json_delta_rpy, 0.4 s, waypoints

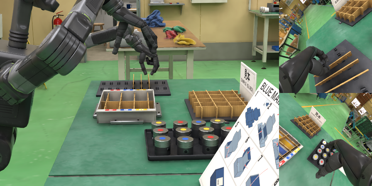R 447 -227 275, 0 0 -100, 100 0 0, 96, tips 15 -12 123, 21 106 124, 4 106 125, -13 107 122, -28 104 102. L 615 379 70, 0 0 -100, -98 22 0, 14, tips 15 -32 124, 23 -61 125, 7 -61 125, -10 -40 65, -21 -39 60. Base. Camera 233 -1532 486, 17 95 -26, 98 -18 -2

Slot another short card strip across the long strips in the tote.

{"right": {"position": {"x": -0.1, "y": -0.1, "z": 0.0}}, "left": {"position": {"x": 0.9, "y": -0.4, "z": -33.1}, "rotation": {"roll": 0.7, "pitch": -0.2, "yaw": 0.0}, "thumb": {"thumb_x": -0.1, "thumb_y": -0.1, "thumb_z": 0.0}, "middle": {"middle_x": 0.0, "middle_y": 0.1, "middle_z": 0.0}, "ring": {"ring_x": 0.0, "ring_y": 0.0, "ring_z": 0.9}, "little": {"little_x": 0.4, "little_y": 0.3, "little_z": -0.5}}}
